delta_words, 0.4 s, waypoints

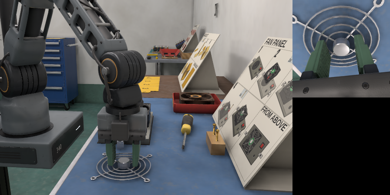R -46 265 523, 0 100 0, 100 0 -7, 40. Base. Camera 288, 0 25 97, 100 -1 0

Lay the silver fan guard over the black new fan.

R down 1 close 8 B500500500
